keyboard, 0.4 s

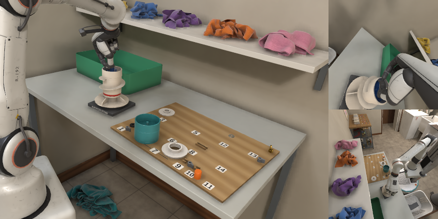R -210 393 1156, 19 97 12, -52 -1 86, 0, tips 24 51 155, 26 79 157, 9 64 90, -14 60 80, -31 59 73. Base. Camera 572, 4 44 90, 100 -8 0

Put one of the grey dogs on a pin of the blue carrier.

> s1 z3 thumb 0 -7 2 index 0 4 1 middle 0 0 2 ring 0 -1 0
